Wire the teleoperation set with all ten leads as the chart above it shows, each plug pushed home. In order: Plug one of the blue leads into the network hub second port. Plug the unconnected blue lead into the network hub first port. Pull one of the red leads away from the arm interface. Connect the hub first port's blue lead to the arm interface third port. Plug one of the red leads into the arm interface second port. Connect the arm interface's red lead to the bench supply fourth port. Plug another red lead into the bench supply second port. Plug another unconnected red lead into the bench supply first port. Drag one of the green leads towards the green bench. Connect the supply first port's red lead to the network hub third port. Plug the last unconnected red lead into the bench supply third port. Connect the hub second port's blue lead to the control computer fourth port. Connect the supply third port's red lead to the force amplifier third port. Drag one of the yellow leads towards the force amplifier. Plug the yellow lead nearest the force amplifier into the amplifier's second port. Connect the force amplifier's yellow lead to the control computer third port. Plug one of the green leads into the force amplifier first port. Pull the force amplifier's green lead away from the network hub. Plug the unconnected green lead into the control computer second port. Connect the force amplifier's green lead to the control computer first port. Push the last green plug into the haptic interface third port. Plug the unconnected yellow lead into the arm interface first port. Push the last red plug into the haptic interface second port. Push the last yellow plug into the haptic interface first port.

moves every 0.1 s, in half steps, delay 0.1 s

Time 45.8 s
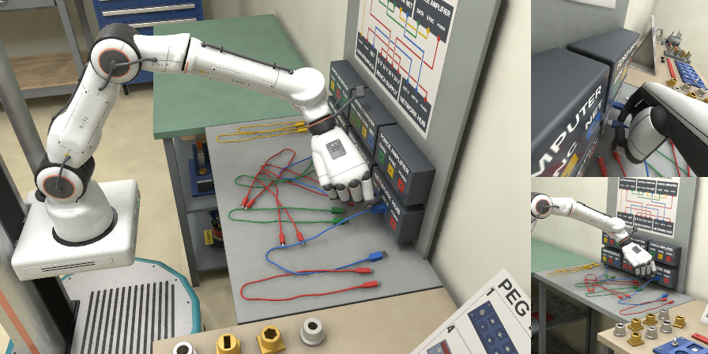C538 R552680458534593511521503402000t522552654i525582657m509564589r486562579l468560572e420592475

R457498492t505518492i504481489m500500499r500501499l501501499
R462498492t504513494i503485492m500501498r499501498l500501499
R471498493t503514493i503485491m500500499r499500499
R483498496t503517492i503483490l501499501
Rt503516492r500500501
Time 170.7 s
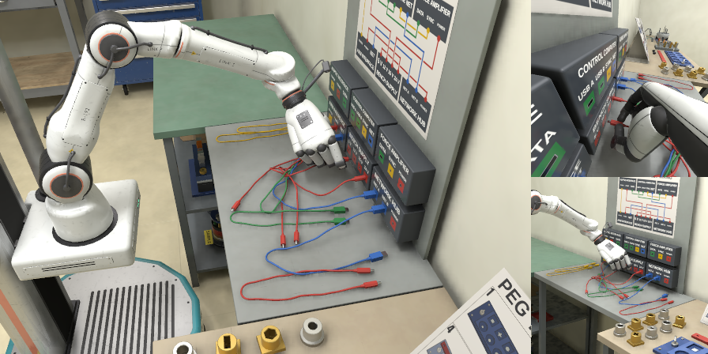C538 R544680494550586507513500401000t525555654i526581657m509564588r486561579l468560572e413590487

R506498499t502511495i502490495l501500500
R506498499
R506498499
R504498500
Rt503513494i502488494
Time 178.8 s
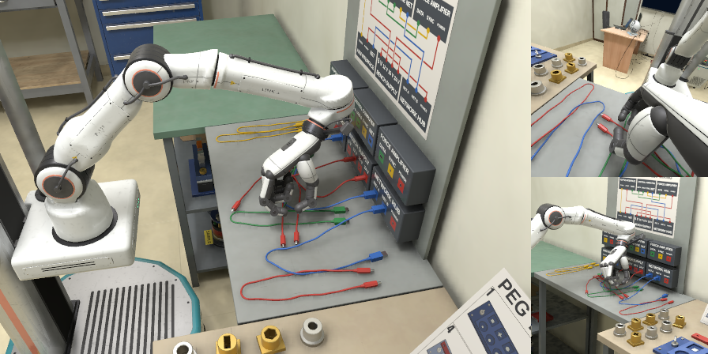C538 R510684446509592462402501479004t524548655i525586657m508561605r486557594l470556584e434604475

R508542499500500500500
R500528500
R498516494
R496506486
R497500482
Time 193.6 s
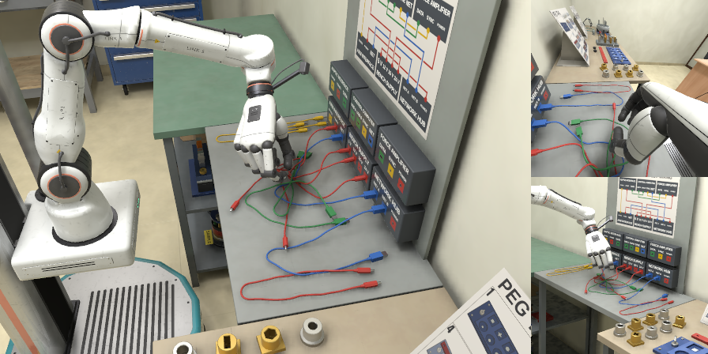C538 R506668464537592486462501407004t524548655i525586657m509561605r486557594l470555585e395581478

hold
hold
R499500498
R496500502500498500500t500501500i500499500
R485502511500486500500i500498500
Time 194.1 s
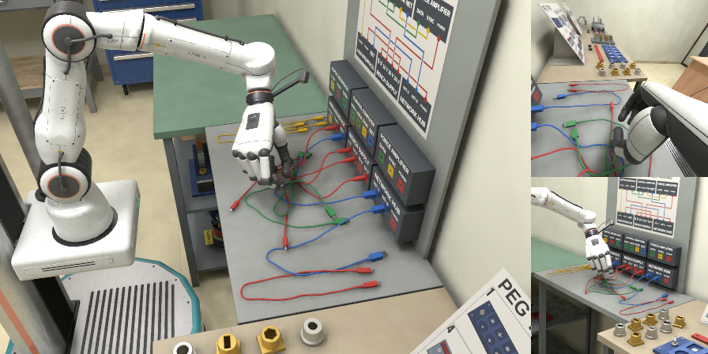C538 R505671463536592485460501408004t524548655i525586657m509561605r486557594l470555585e396582478

R470504522500472500500
R464504527500466500500
R464504527500466500500
R465504526501466502500
R465504526501466502500
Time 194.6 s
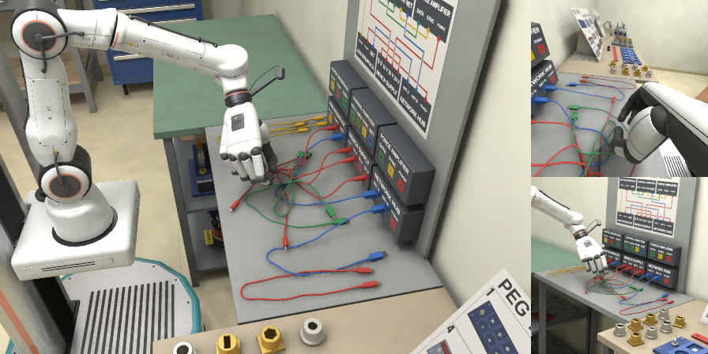C538 R497673470539592495486500401002t524549655i525584657m509561605r486557594l470555585e383579475

R465504526500468500500
R467504525500466500500
R471504519501466502500
R478508516501470502500
R482532514502480499500
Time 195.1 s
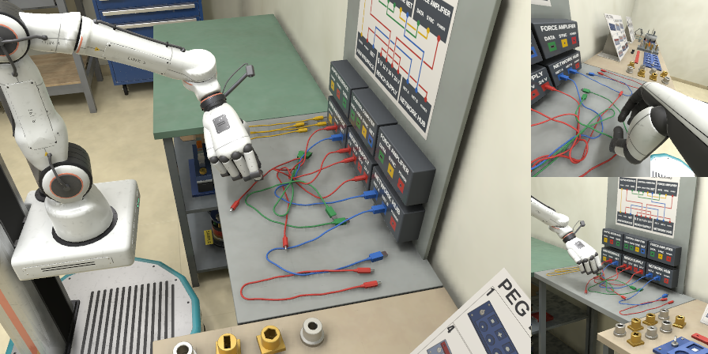C538 R489674477538592507518500402002t524549655i525584657m509561605r486557594l470555585e367578470

R483554512502492499500
R490540507
hold
hold
hold
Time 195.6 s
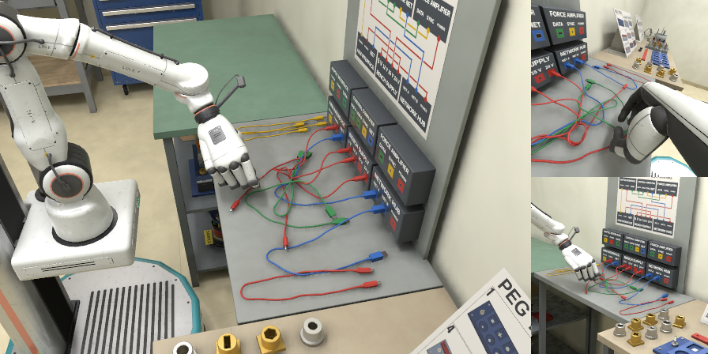C538 R486682479538592510524500403002t524549655i525584657m509561605r486557594l470555585e365578469

R522514495
R543528493501502502500
R533538495
R513536499
R502528499
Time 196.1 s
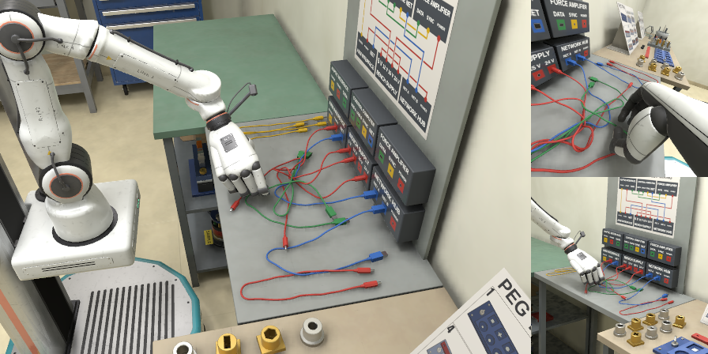C538 R492689478537593510523501403002t524549655i525584657m509561605r486557594l470555585e373578472

R499520498
R497510499
hold
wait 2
Rt500505500i501494500
hold
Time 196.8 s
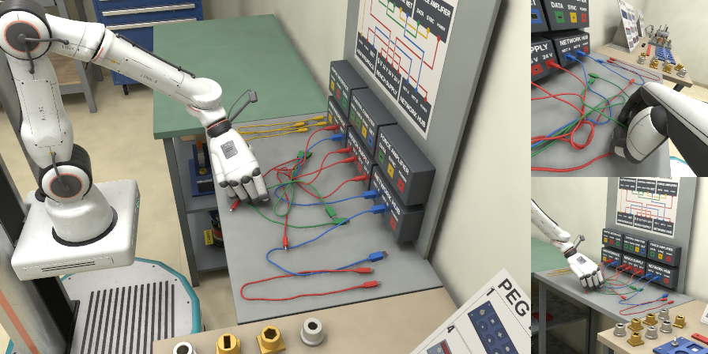C538 R493693478537592510523501403002t524549655i525584657m509561605r486557594l470555585e376578473

Ri501494500
Rt500503500i501494500
Rt500503500i501494500
Rt500504500i501494499
Rt500505499i501494498
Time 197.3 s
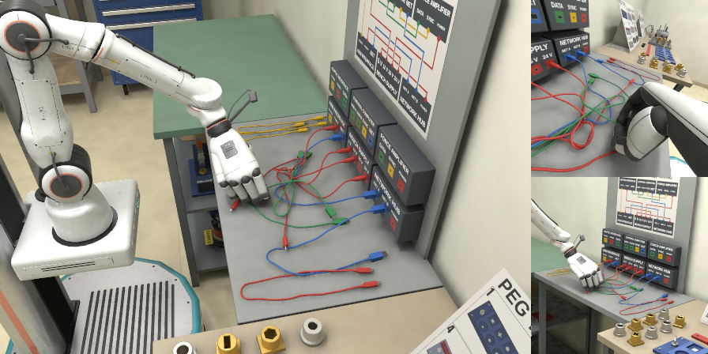C538 R493693478537592510523501403000t525554656i527576658m509561606r486557594l470555585e376578473

Rt500503498i500496498
Rt500507496i501492495m500500497r500500497l500501497
Rt501511494i502489493m500499495r500500496l501500496
Rt501512494i502488493r500500496l501501496
Rm500500495r500500496l501501496
Rm500500495r500500496l501501496
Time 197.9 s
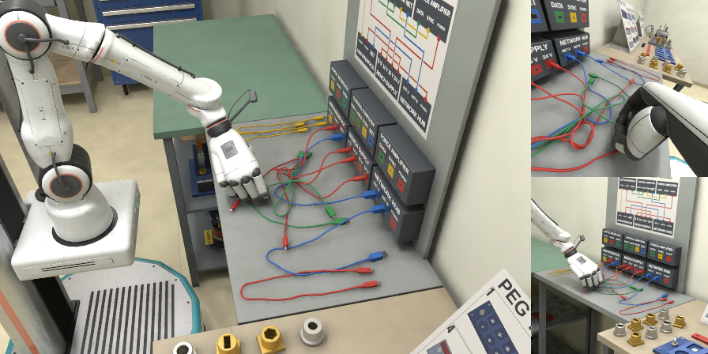C538 R493693478537592510523501403000t525556655i527573657m509561601r486557590l470556581e376578473

Rr499500496
R500500500m500500496r499501496l500501497
Rm500500496r500501496l500501497
Rm500500496r500501496l500501497
Rm500501496r500501497l500501497
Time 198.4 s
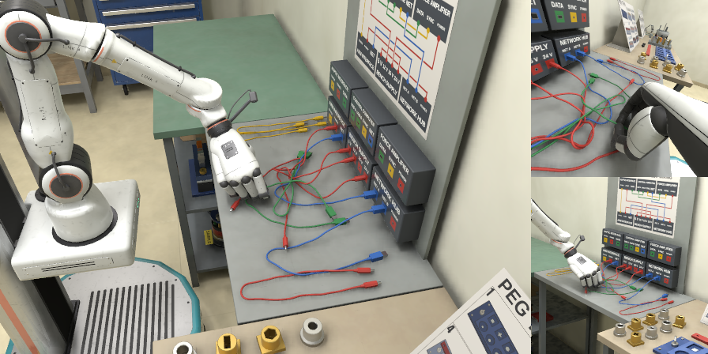C538 R493693479537592510523501403000t525556655i527573657m509561594r486558583l470558575e376578473

Rr499501497
Rm500502498r499502498l500501498
Rm500502498
R497488499r500502499
R491470499r500502499
R481458502500504500500
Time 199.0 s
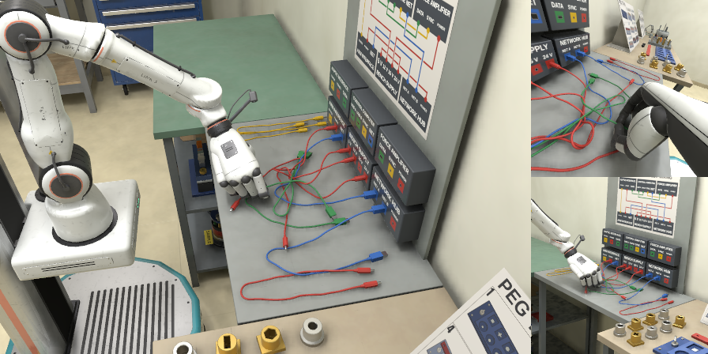C538 R492692479537592510523501403000t525556655i527573657m510564589r486560580l469559572e376578473

R472462506500508500500
R465470511500510500500
R457478512500510500500
R455480513500512500500
R455482513500514500500
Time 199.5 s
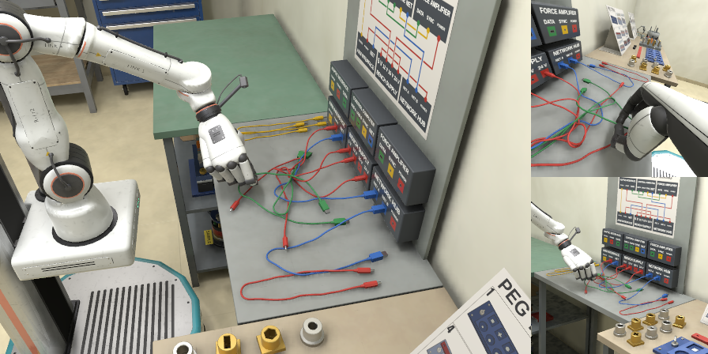C538 R484683480539592507517500401000t525556655i527573657m510564589r486561579l469559572e367578469

R458482514501514502500
R459480516501514502500
R460478519501516502500
R465476524501520502500
R468474527501524502500
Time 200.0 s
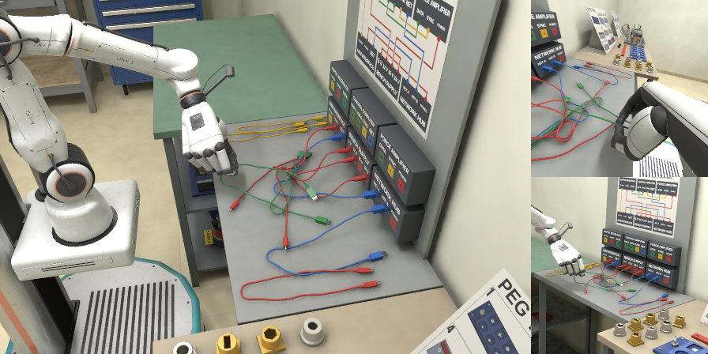C538 R473677484540592501503500400000t525556655i527573657m510564589r486561579l469559572e362578466

R468474527501524502500
R468474527501524502500
R470476526501524502500
R476482521501518502500
R490490511
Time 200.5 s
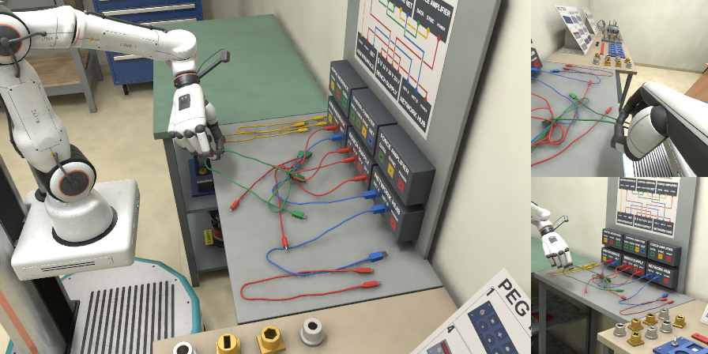C538 R464670491539592492480500402000t525556655i527573657m510564589r486561579l469559572e366578467

R498498501501502502500
hold
hold
hold
hold
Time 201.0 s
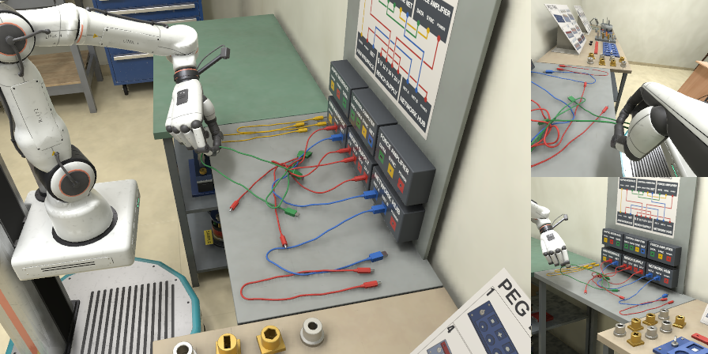C538 R462669492538592491476500403000t525556655i527573657m510564589r486561579l469559572e367578468

hold
hold
R513478494500502500500
R527458493500506500500
R532450493500506500500
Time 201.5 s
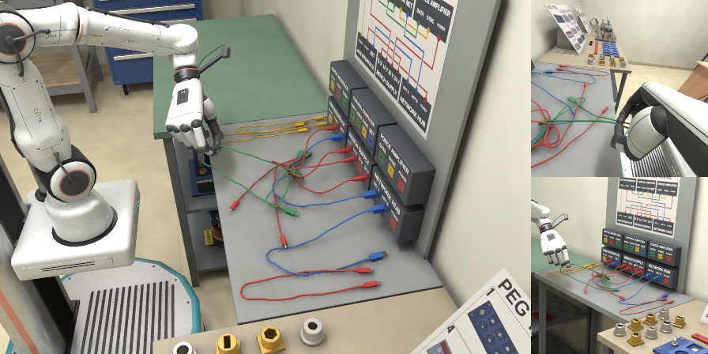C538 R463667492538592491476500403000t525556655i527573657m510564589r486561579l469559572e367578468

R532452493499506498500
R532452493499506498500
R531452495499506498500
R532450497499506498500
R530448498499508498500
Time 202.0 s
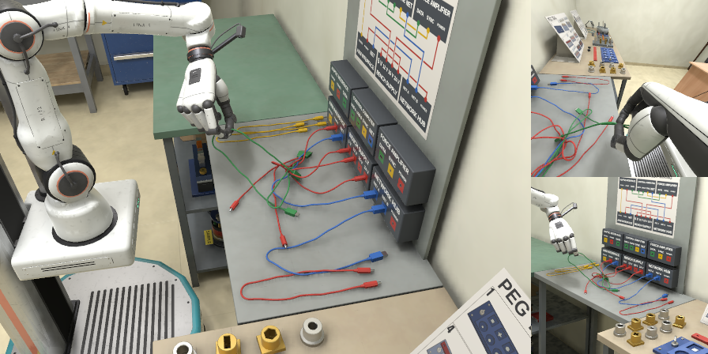C538 R472653491537592489470501404000t525556655i527573657m510564589r486561579l469559572e371578471

R529448501499508498500
R528450503499508498500
R517448510499508498500
R506446515500508500500
R500446520500508500500
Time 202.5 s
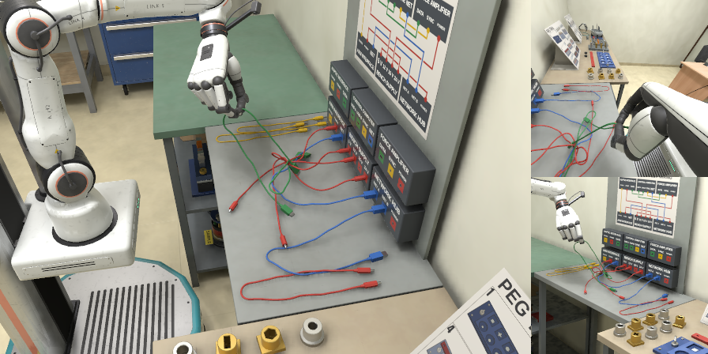C538 R479639492536592486463501407000t525556655i527573657m510564589r486561579l469559572e378578476

R498452520499508498500
R497470514499506498500
R497490503
hold
hold
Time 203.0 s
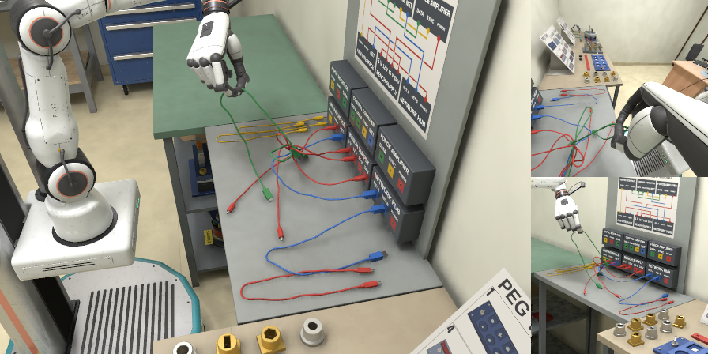C538 R479629496536592484458501409000t525556655i527573657m510564589r486561579l469559572e382579479

hold
hold
hold
hold
hold
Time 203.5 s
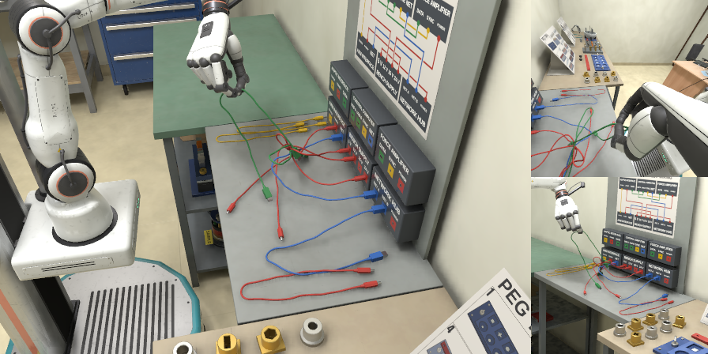C538 R479630496536592484458501409000t525556655i527573657m510564589r486561579l469559572e382579479

R520492496500494500500
R541488495500488500500
R549486497500488500500
R547486497500486500500
R547488493499484498500
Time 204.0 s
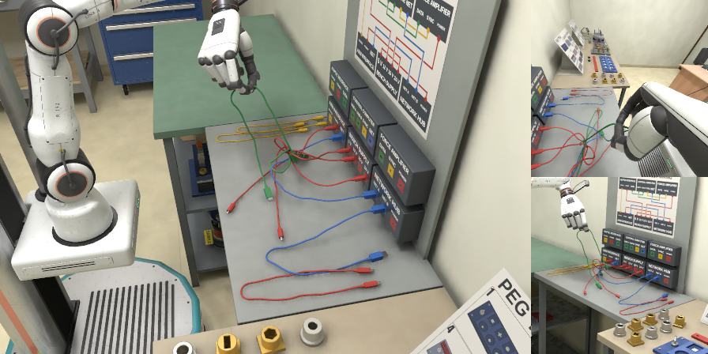C538 R488627496536592487465500406000t525556655i527573657m510564589r486561579l469559572e385579480

R549490492499484498500
R549492492501482497500
R550496489501480497500
R547496488501480497500
R547496488499480498500
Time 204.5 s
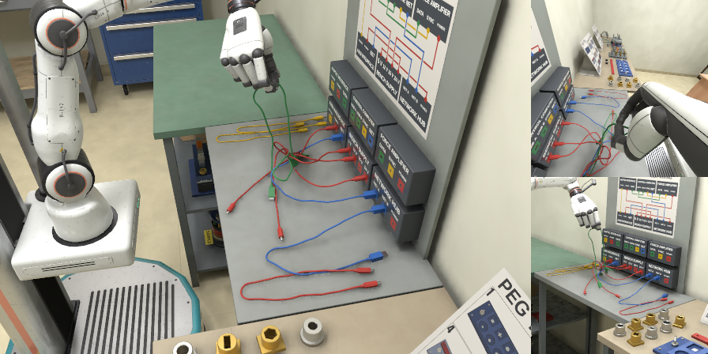C538 R502626494538592493481500402000t525556655i527573657m510564589r486561579l469559572e390580482

R545486489499482498500
R539476490501486497500
R525462493501490497500
R515452496501492497500
R505448496
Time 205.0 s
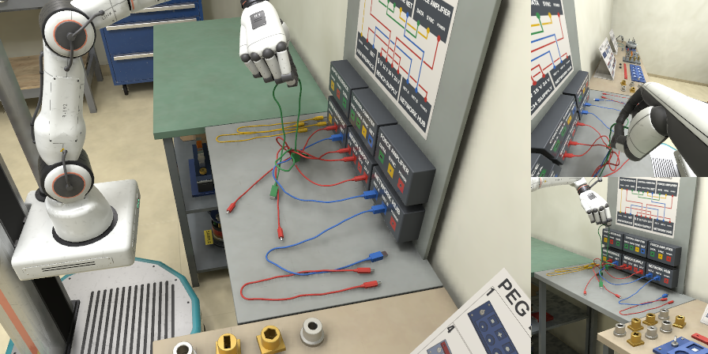C538 R512620492538592498494500400000t525556655i527573657m510564589r486561579l469559572e394581482

R498452496
R496468500499500498500
R497488499
hold
hold
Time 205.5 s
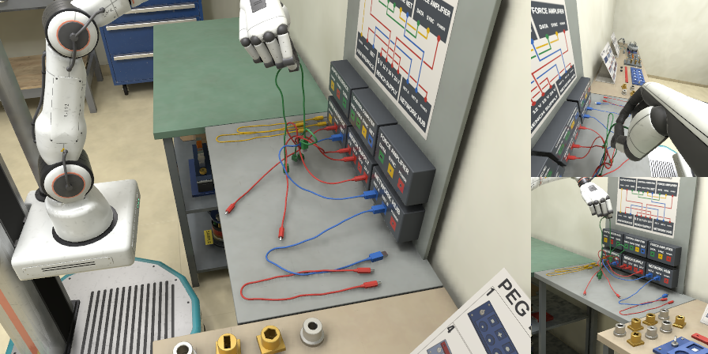C538 R513612492539592498495500400000t525556655i527573657m510564589r486561579l469559572e395582483

hold
hold
hold
hold
hold
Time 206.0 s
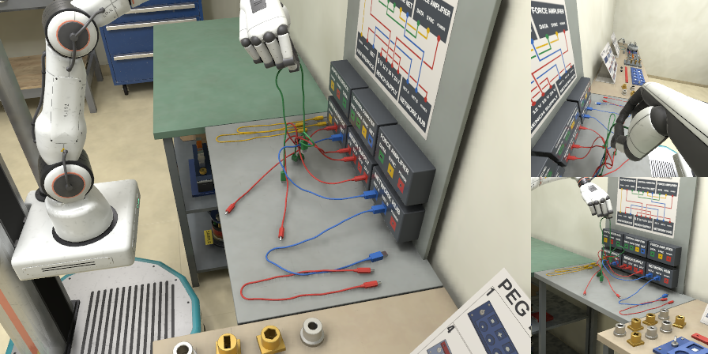C538 R513612492539592498495500400000t525556655i527573657m510564589r486561579l469559572e395582483

hold
hold
hold
hold
hold
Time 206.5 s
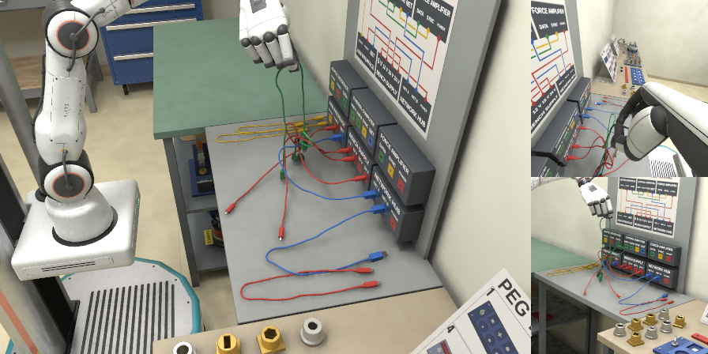C538 R513612492539592498495500400000t525556655i527573657m510564589r486561579l469559572e395582483

hold
hold
hold
hold
hold
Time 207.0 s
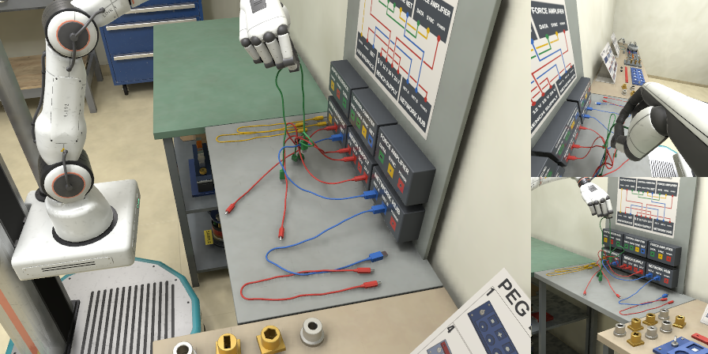C538 R513612492539592498495500400000t525556655i527573657m510564589r486561579l469559572e395582483

R497502497
R497520497
R496540495
R495550493
R495548493
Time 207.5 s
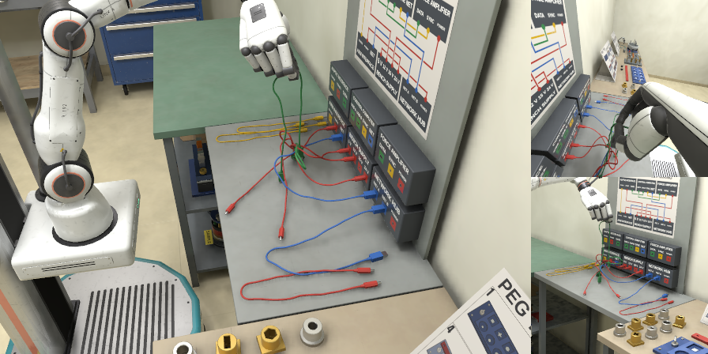C538 R512618492539592498495500400000t525556655i527573657m510564589r486561579l469559572e393581482

R497550493
R499550494
R508548492
R515544489
R527534486
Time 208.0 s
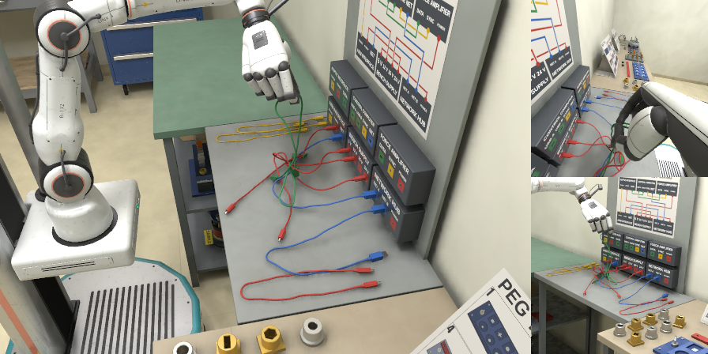C538 R514633490539592498495500400000t525556655i527573657m510564589r486561579l469559572e392581481

R539522485
R546512485
R542506486
R526500489
hold
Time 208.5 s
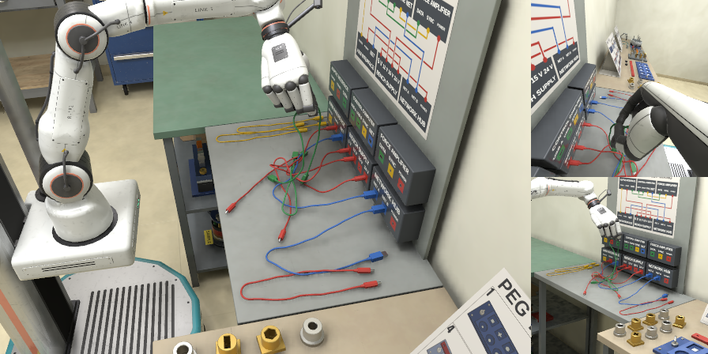C538 R524638487539592498495500400000t525556655i527573657m510564589r486561579l469559572e400583483

hold
hold
hold
hold
hold
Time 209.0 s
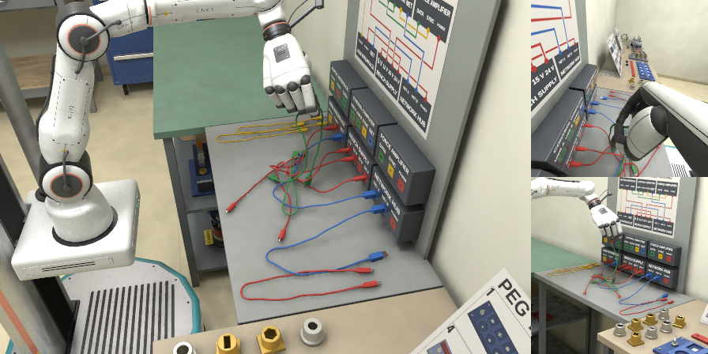C538 R525638486539592498495500400000t525556655i527573657m510564589r486561579l469559572e401584483

R496498502
hold
hold
hold
R499472498
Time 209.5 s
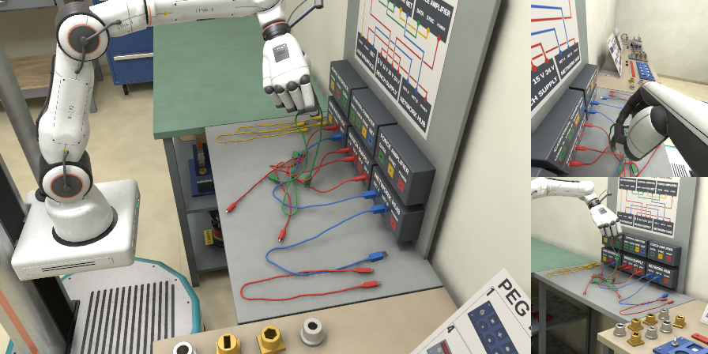C538 R525638487539592498495500400000t525556655i527573657m510564589r486561579l469559572e400584483

R499448498
R497440499503500501500
R495442498
R484446489500498500500
R475452482500496500500
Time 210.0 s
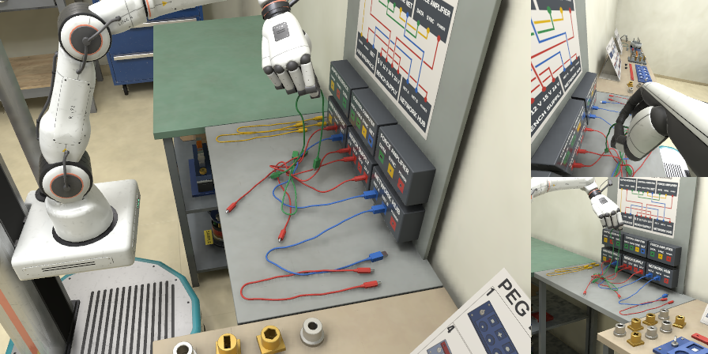C538 R524624487539592499495501400000t525556655i527573657m510564589r486561579l469559572e401584483

R466454477
R463458475500496500500
R462466468
R462472462500496500500
R463482455
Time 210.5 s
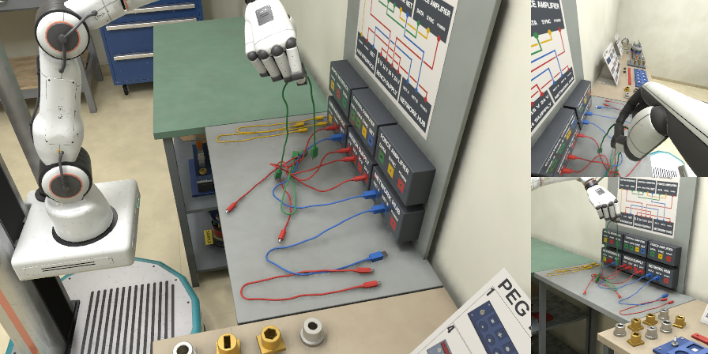C538 R515614480539592501499501400000t525556655i527573657m510564589r486561579l469559572e392581479

R464488452500498500500
R466492451500496500500
R468490457
R479494472
hold
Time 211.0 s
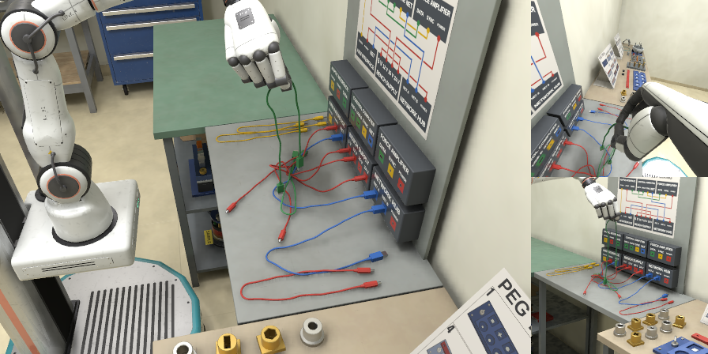C538 R507611468539592503503502400000t525556655i527573657m510564589r486561579l469559572e380578474

hold
hold
hold
hold
R499498498
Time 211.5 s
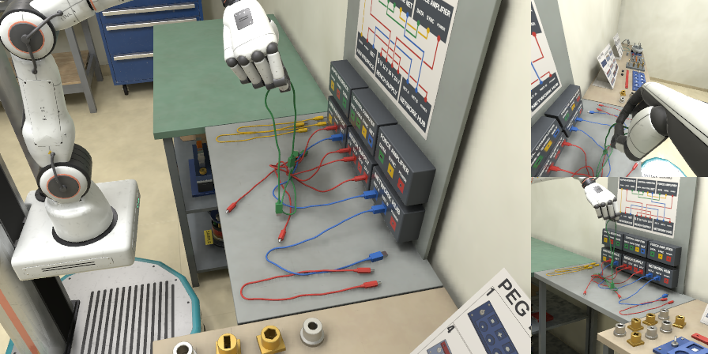C538 R506611468539592502502501400000t525556655i527573657m510564589r486561579l469559572e379578473

hold
hold
hold
hold
hold
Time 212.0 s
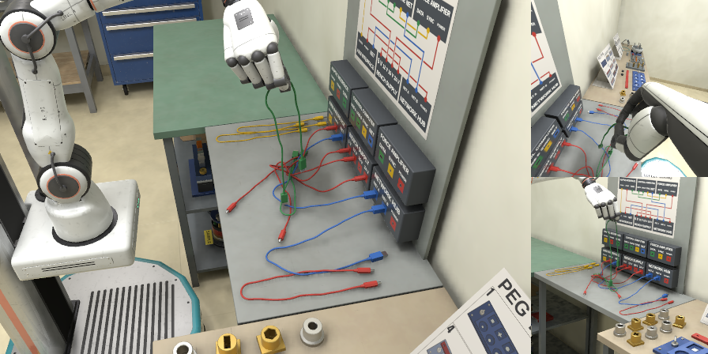C538 R506611467539592502502501400000t525556655i527573657m510564589r486561579l469559572e379578473

hold
hold
hold
hold
hold
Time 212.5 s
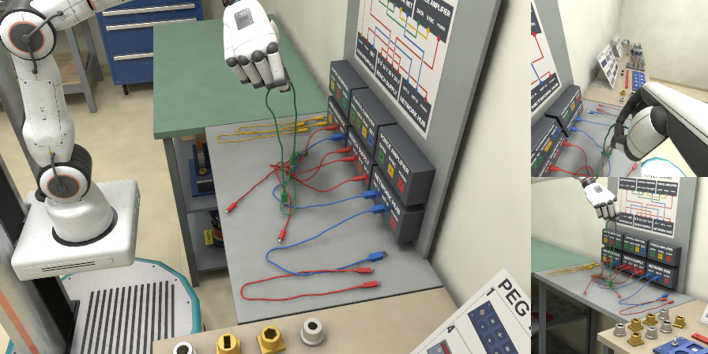C538 R506611467539592502502501400000t525556655i527573657m510564589r486561579l469559572e379578473

hold
hold
hold
hold
hold
